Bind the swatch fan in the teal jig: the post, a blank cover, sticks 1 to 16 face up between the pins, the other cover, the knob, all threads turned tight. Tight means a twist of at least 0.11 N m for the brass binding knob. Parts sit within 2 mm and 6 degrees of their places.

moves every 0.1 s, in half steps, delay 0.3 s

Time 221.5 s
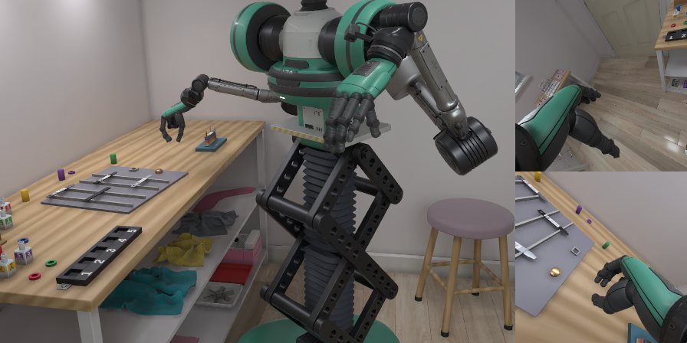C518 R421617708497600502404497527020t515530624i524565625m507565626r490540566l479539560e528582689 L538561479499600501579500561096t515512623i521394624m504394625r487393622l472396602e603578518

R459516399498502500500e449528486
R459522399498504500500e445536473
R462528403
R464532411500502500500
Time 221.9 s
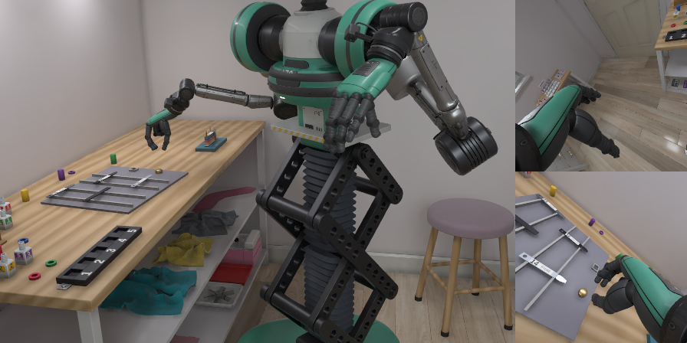C518 R412618687497600502405497530020t515530624i524565625m507565626r490540566l479539560e519585690 L538561479499600501579500561096t515512623i521394624m504394625r487393622l472396602e603578518

R470534426
R480530450
R490524473
R497516490
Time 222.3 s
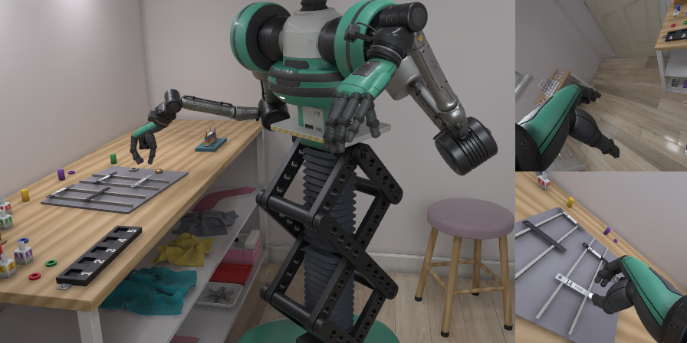C518 R403624666497600501405497532020t515530624i524565625m507565626r490540566l479539560e508592683 L538561478499600501579500561096t515512623i521394624m504394625r487393622l472396602e603578518

R500508498
R502504500
hold
hold
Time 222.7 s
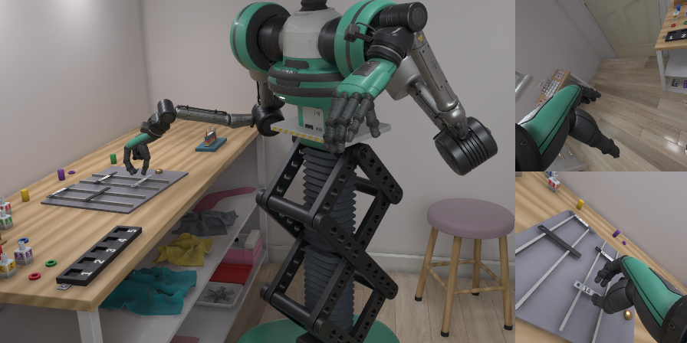C518 R400629659497600501405497532020t515530624i524565625m507565626r490540566l479539560e504595679 L538561479499600501579500561096t515512623i521394624m504394625r487393622l472396602e603578518

R500510500
R498524502
R498530502
R500530500
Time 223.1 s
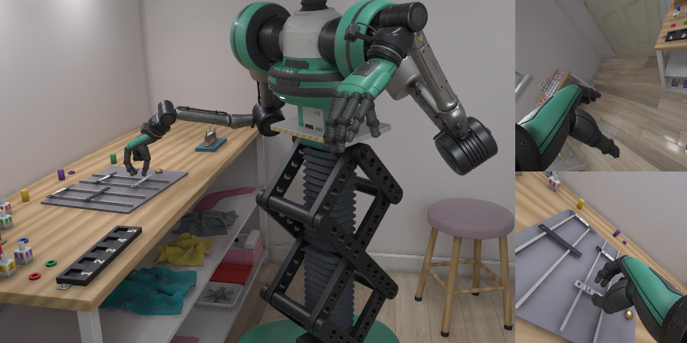C518 R401630659497600501405497532020t515530624i524565625m507565626r490540566l479539560e505595679 L538561479499600501579500561096t515512623i521394624m504394625r487393622l472396602e603578518

R500522500
R500512500
R500504500
Rt500502500i500498500m500496500
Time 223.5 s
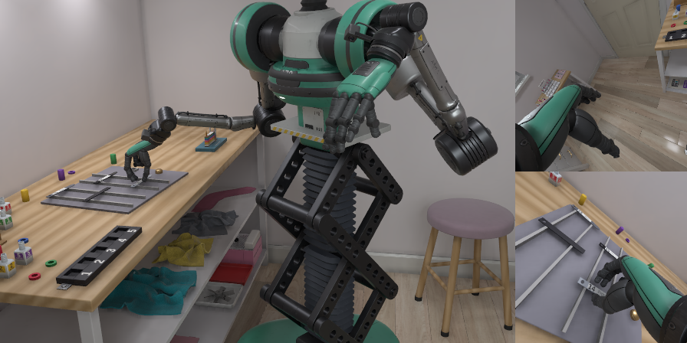C518 R400636659497600501405497532020t515530624i524565625m507565626r490540566l479539560e506595678 L538561479499600501579500561096t515512623i521394624m504394625r487393622l472396602e603578518

Rt500505500i500496500m500494500
Ri500496500
Rt500504500i500495500m500494499
Rt500499500i500495500m500499499
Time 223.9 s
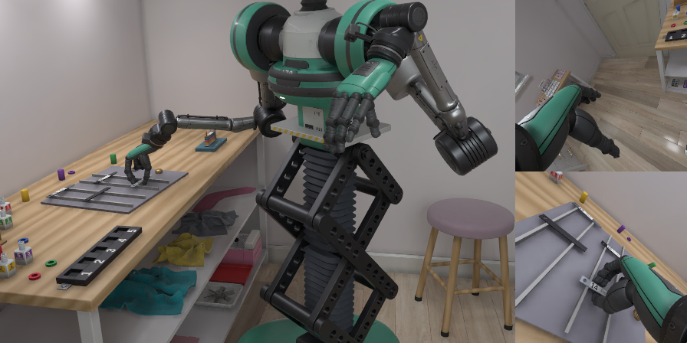C518 R400637659497600501405497532020t515530624i524564625m507564626r490540566l479539560e506595678 L538561479499600501579500561096t515512623i521394624m504394625r487393622l472396602e603578518

Rt500501500i499499500m500499500
Rt500508498i499498499m499497499r500500499l500500499
R500498500t501516495i499496498m499493497r500500497l501500497
R500488500t502519494i499493498m499491496
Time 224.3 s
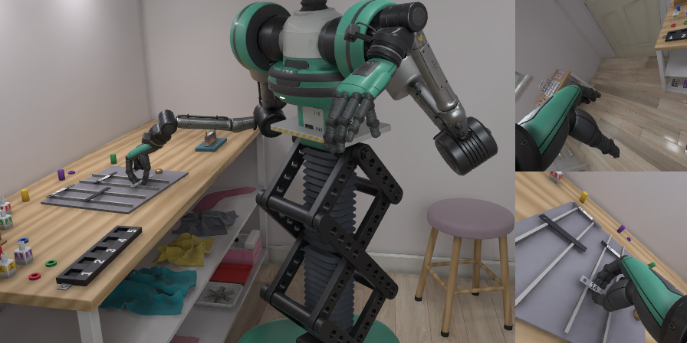C518 R400637659497600501405497532012t515532625i524560626m507559626r490540566l479539560e506595678 L538561479499600501579500561096t515512623i521394624m504394625r487393622l472396602e603578518

R500476502t502517494i499493497r500500497
R503456512i498492497m500490496r500500497l501501497
R510442525t501516494e502488526
R520440548r500500497
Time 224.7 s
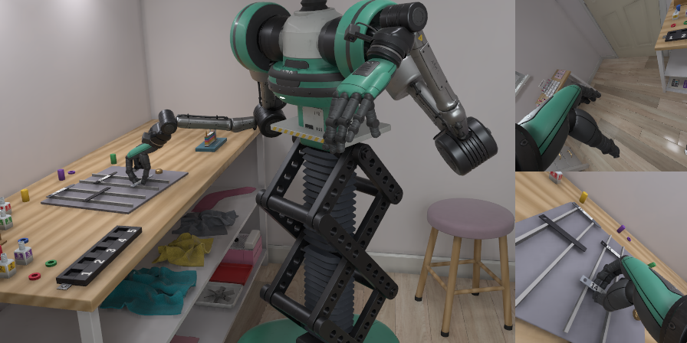C518 R400636659497600501405497532009t515535624i524560625m506559625r490540563l479539557e506595678 L538561479499600501579500561096t515512623i521394624m504394625r487393622l472396602e603578518

R530448574500498500500r500500497l500500498
R536458589
R538468595500498500500r500501497l500500498
R539474599500498500500
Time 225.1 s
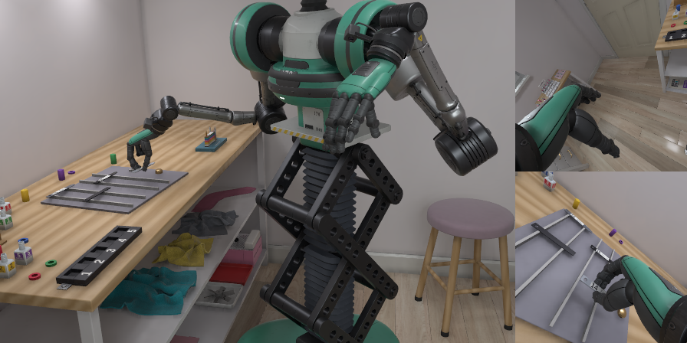C518 R403626664497600501405497532009t516535624i523560625m507558626r490540560l479540555e507593683 L538561478499600501579500561096t515512623i521394624m504394625r487393622l472396602e603578518

R539478599500496500500
R539482599r499501499l500501499
R541486601500498500500
R541488601500496500500
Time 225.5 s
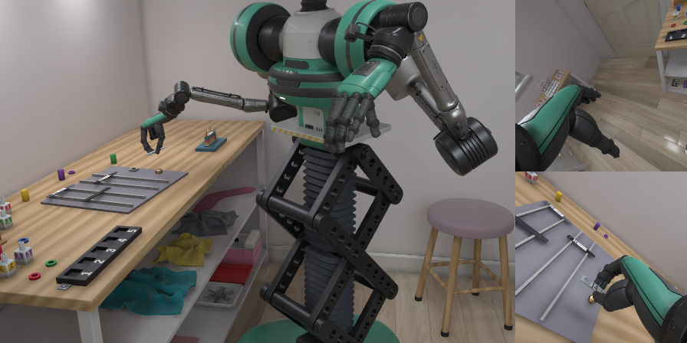C518 R411618684497600501405497531009t516535624i523560625m507558626r490541557l479540552e518586690 L538561479499600501579500561096t515512623i521394624m504394625r487393622l472396602e603578518

R541492601r500502499l500501499
R541496601502498500500
R541500601502496500500
R541500601
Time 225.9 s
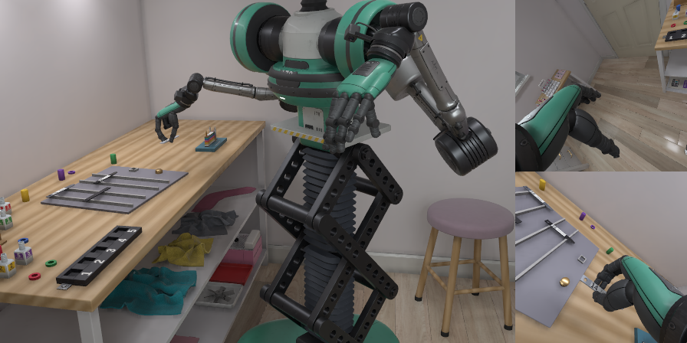C518 R419615706497600500404497528009t516535624i523560625m507558626r490542556l478541551e528578694 L538561479499600501579500561096t515512623i521394624m504394625r487393622l472396602e603578518

R539500601500498500500
R539500601500498500500e498496504
R541500601500496500500e488502505
R541500599e487494513
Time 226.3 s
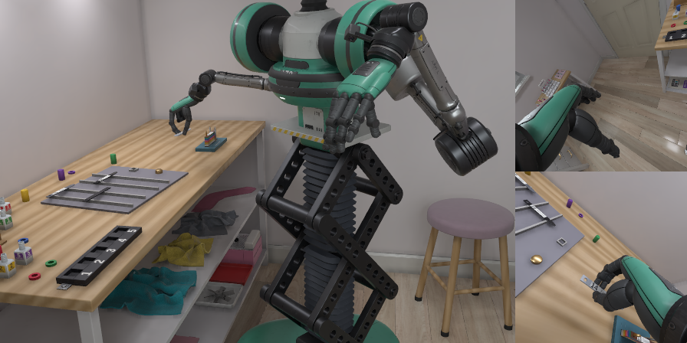C518 R428614727497600501403497526009t516535624i523560625m507558626r490543556l478542551e533571697 L538561479499600501579500561096t515512623i521394624m504394625r487393622l472396602e603578518

R541500601502498500500e477500514
R541504601e467508513
R538506593502498500500e466500519
R531510576
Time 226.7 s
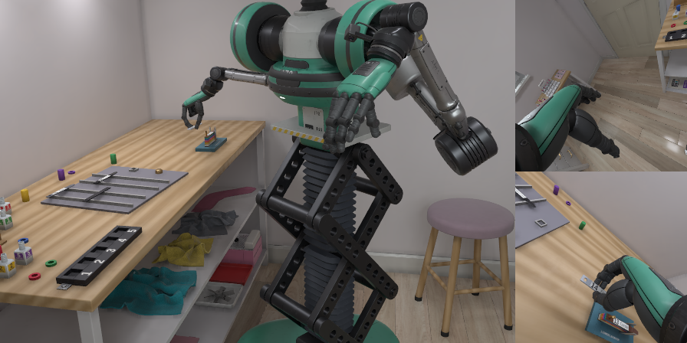C518 R436614749497600500403497523009t516535624i523560625m507558626r490543556l478542551e532569699 L538561479499600501579500561096t515512623i521394624m504394625r487393622l472396602e603578518

R523512558
R515510537t500516495i499493498m499490495
R508506519
R503502508
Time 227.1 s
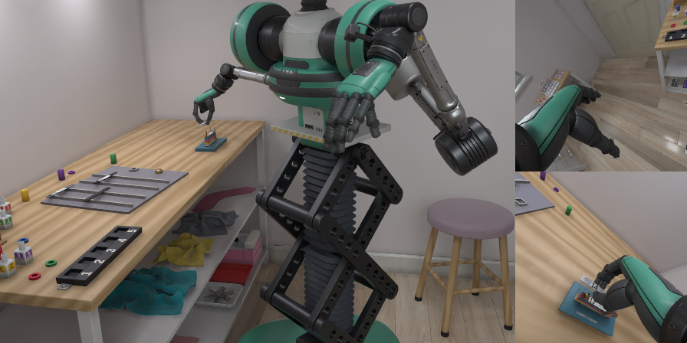C518 R444616769496600501403496522009t516535624i523560625m507558626r490543556l478542551e525569703 L538561479499600501579500561096t515512623i521394624m504394625r487393622l472396602e603578518

R500500504
hold
hold
hold
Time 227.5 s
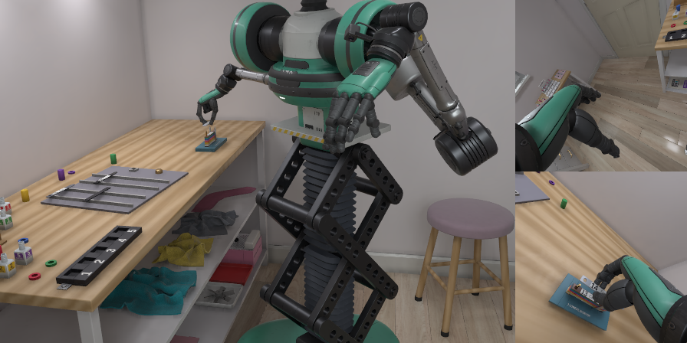C518 R446617774497600501403496522009t515535624i523559625m507558625r490543556l478542551e522568705 L538561479499600501579500561096t515512623i521394624m504394625r487393622l472396602e603578518

R500502500500498500500
R500504500500494500500
R502506500500494500500
R502508500498494500500
R502512498
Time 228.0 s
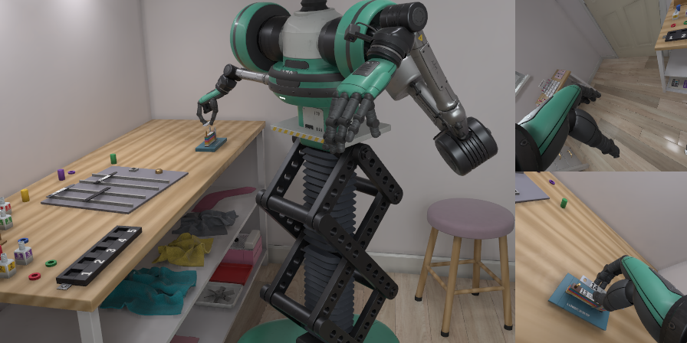C518 R446618774497600501402496521009t515535624i523559625m507558625r490543556l478542551e522568705 L538561479499600501579500561096t515512623i521394624m504394625r487393622l472396602e603578518

R500514498
R500514500
R500514500
R500512500
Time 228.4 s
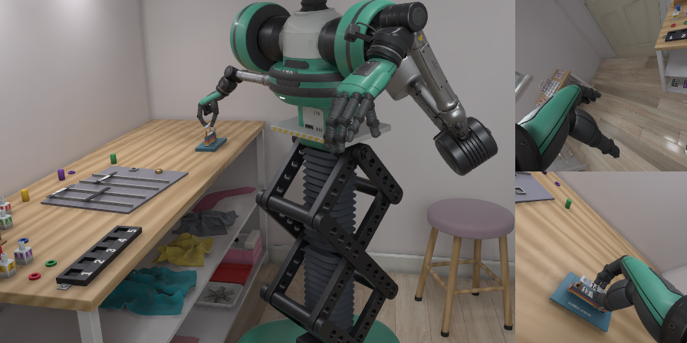C518 R447620774496600500402496518009t515535624i523559625m507558625r490543556l478542551e521569705 L538561479499600501579500561096t515512623i521394624m504394625r487393622l472396602e603578518

R500508500
R498506500
R498504500
R500502500
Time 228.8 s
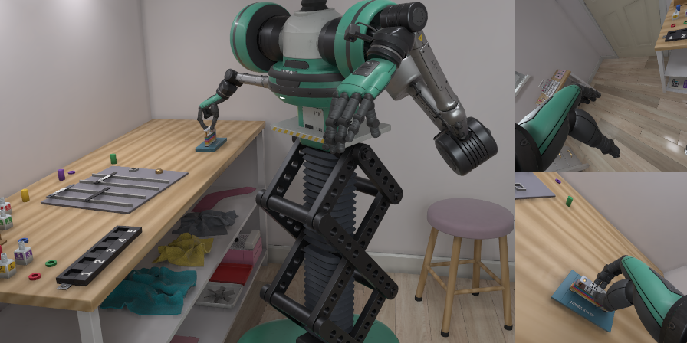C518 R447623774496600500402496518009t515535624i523559625m507558625r490543556l478542551e520570705 L538561479499600501579500561096t515512623i521394624m504394625r487393622l472396602e603578518

hold
R500500500
hold
R500500500
R500502500
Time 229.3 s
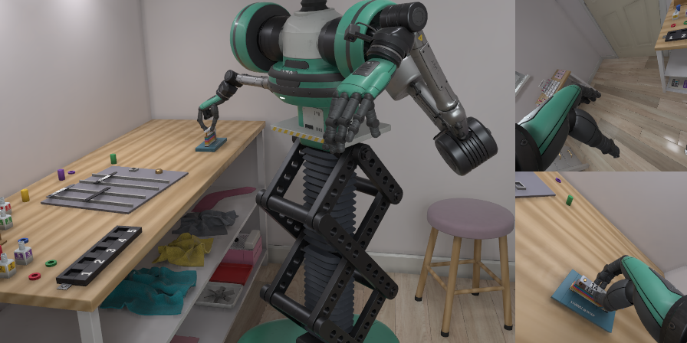C518 R447623774496600500402496518009t515535624i523559625m507558625r490543556l478542551e520570705 L538561479499600501579500561096t515512623i521394624m504394625r487393622l472396602e603578518

R500506500
R500506500
R500504500
R500504500i500494498
R498504500
R498504500
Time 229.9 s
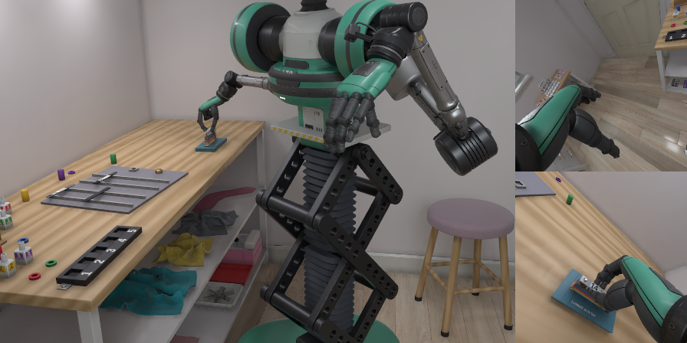C518 R447624774496600500402496518009t515535624i523559625m507558625r490543556l478542551e519570704 L538561479499600501579500561096t515512623i521394624m504394625r487393622l472396602e603578518

R500504500
hold
hold
hold
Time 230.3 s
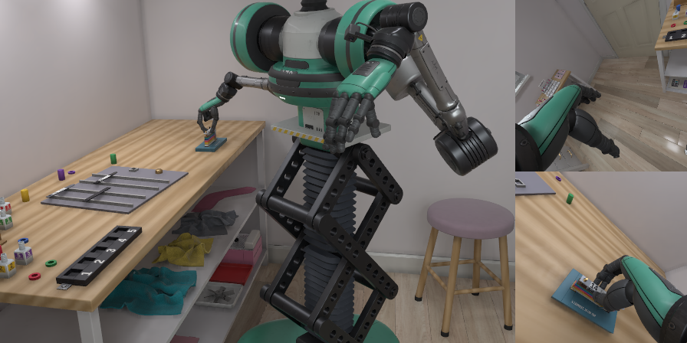C518 R446625774496600500402496518009t515534624i524559625m507558625r490543556l478542551e519570704 L538561479499600501579500561096t515512623i521394624m504394625r487393622l472396602e603578518

R500504500
R500508500
R500510500
R500508500t500513496i499496499m499492497
